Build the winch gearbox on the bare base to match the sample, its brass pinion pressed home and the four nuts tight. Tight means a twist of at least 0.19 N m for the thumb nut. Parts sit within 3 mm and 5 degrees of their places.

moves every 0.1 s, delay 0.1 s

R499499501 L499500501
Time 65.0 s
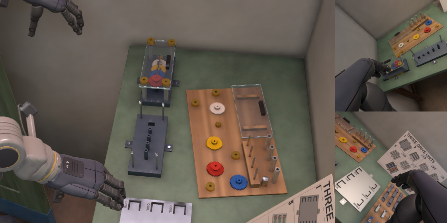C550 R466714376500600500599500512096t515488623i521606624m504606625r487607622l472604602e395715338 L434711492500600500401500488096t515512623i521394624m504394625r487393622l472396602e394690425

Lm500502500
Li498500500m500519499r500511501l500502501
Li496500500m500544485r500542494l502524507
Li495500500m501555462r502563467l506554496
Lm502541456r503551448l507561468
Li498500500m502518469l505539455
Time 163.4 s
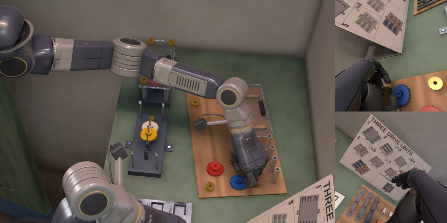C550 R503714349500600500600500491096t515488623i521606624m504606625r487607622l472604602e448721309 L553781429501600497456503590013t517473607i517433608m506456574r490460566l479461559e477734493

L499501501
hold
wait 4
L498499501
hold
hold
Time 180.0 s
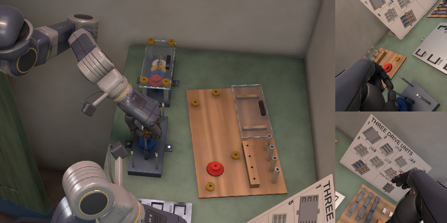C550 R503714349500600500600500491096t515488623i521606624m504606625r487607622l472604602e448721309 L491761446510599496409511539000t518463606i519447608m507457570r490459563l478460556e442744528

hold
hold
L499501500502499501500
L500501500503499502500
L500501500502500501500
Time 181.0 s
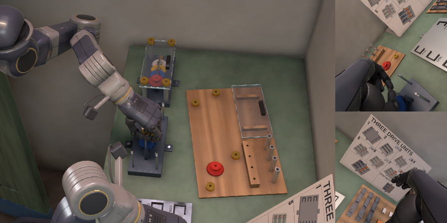C550 R503713349500600500600500491096t515488623i521606624m504606625r487607622l472604602e448721309 L491763446508600499408508539000t518463606i519447608m507457570r490459563l478460556e444744528

hold
L499505501
L499511501
L499516500
L499518500
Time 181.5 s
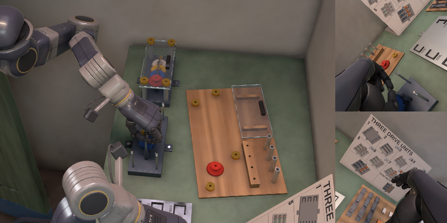C550 R503713349500600500600500491096t515488623i521606624m504606625r487607622l472604602e448721309 L491767446508600499408508539000t518463606i519447608m507457570r490459563l478460556e441746528

L499514500
L499509500i500501500
Lt500499500
Lt500501500i500499500
Lt500503500i500498500
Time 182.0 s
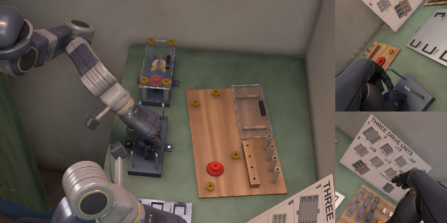C550 R503713349500600500600500491096t515488623i521606624m504606625r487607622l472604602e448721309 L491772446508600499408508539000t518463606i519447608m507457570r490459563l478460556e437749527

Lt500504500i500496500
Lt500505500i499495499
Lt500503500i499493500m500500502r500500502l500500501
Lt500501500i499495500l500500502
Lm500500502r500500502
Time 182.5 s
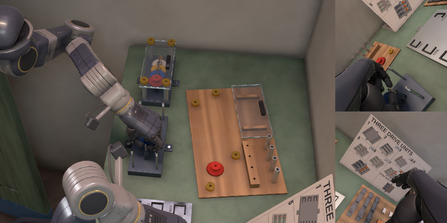C550 R503713349500600500600500491096t515488623i521606624m504606625r487607622l472604602e448721309 L491772446508600499408508539006t518469606i518440608m507457571r490460563l478460557e438749527

Lm500500502r500500502
Lm500500502l501500501
hold
Ll500501501
Ll500501501
L499495500
L499489500e508493501
L499482500e513489501
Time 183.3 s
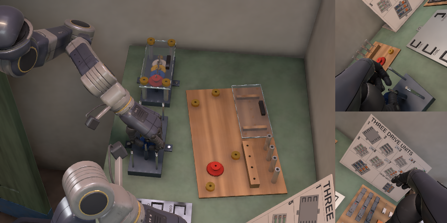C550 R503713349500600500600500491096t515488623i521606624m504606625r487607622l472604602e448721309 L491771446508600499408508539006t518468606i518438608m507457573r490460566l478461560e438748527

L499476500e515487500
L499480500
L499487500
L499493500
hold
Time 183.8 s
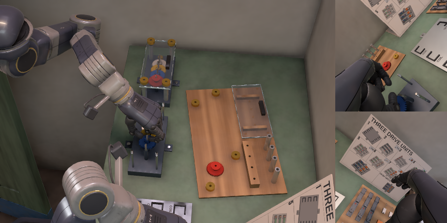C550 R503713349500600500600500491096t515488623i521606624m504606625r487607622l472604602e448721309 L491762446508600499408508539006t518468606i518438608m507457573r490460566l478461560e444743528

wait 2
Lt500501501i500498502m499500501
Lt500507509i499490511m499499511
Lt501521517i501475517m498486535
Lt501534516i504464513m498463547
Lt500533508i506469505m500442538
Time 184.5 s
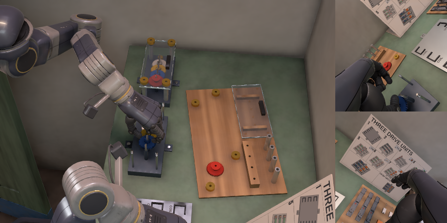C550 R503713349500600500600500491096t515488623i521606624m504606625r487607622l472604602e448721309 L491761446508600499408508539021t518476616i517426620m506456588r490460566l478461560e444743527

Lt497523500i505483499m502457518
Lt497511498i503493499m502473502
Lm501488499
Lm500493499
hold
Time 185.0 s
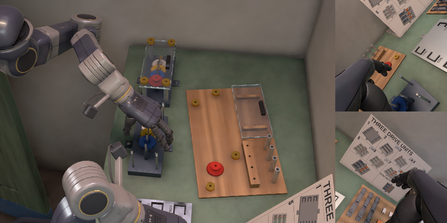C550 R503713349500600500600500491096t515488623i521606624m504606625r487607622l472604602e448721309 L491761446508600499408508539096t516511623i524394624m506397626r490460566l478461560e444743527

hold
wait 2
L500492500t500494502i500503501m500502500
L503486500t500485502i500511501m500511500
L514489498500501501500t500485501i500511500m500512500
L525495497500503501500i500509499m500511500
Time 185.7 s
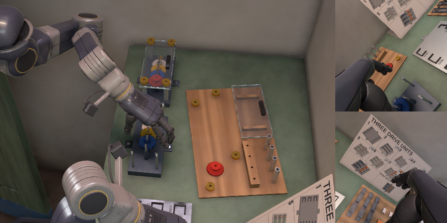C550 R503713349500600500600500491096t515488623i521606624m504606625r487607622l472604602e448721309 L492758446508600499408508539092t515506625i523400626m506397625r490460566l478461560e447741527

L537503495501504502500t499493499i500509499m500512500e516494493
L545509494501505502500t500489500i500512500m500512500e518493490
L549511493500506502500t500487500i500513500m500512500e518495488
L549511493500506502500t500488500i500512500m500512500e520495485
L549511493500506501500t500491500i500506500m500511500e521495483
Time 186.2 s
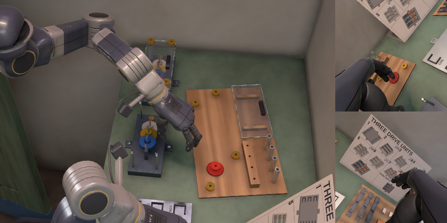C550 R503713349500600500600500491096t515488623i521606624m504606625r487607622l472604602e448721309 L516761443503600499412503547050t515485625i523421625m506419626r490460566l478461560e458737520

L547513494500506501500t500498500i500505500m500505500e520496481
L538521495500504501500t500498500i500504500m500504500e515501482
L527527497500503500500i500501500
L514525499t500497499i500501500m500503499r500500498l501500498
L504518500t500498500i500501500r500501500l501500500
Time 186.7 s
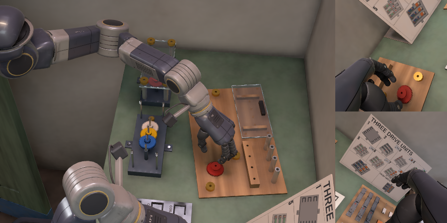C550 R503714349500600500600500491096t515488623i521606624m504606625r487607622l472604602e448721309 L536771440500600500416500554037t515480625i523428625m506428626r490460566l478461560e465737513

L500510500t500497500i500502500r500500499l500500499
L499504501t500500501i500501500m500499500r500500501l500500501
L499501500500500500500t500501500m500499501
Lt500501500
hold
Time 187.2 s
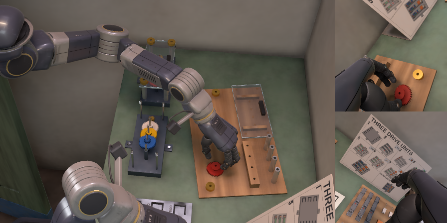C550 R503713349500600500600500491096t515488623i521606624m504606625r487607622l472604602e448721309 L538776440500600500416500555034t515478625i523429625m506429625r490460566l479461559e464739512

hold
L498506500
L498513500
L499514501
L499511501
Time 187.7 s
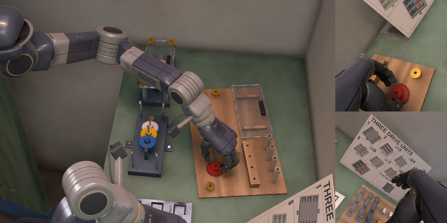C550 R503713349500600500600500491096t515488623i521606624m504606625r487607622l472604602e448721309 L537780440500600500416500555034t515478625i523429625m506429626r490460566l479461560e464741512

L499506500
hold
hold
Lt500495500i500504500m500505500
Lt500494500i500505500m500506500
Lt500494500i500505500m500506500
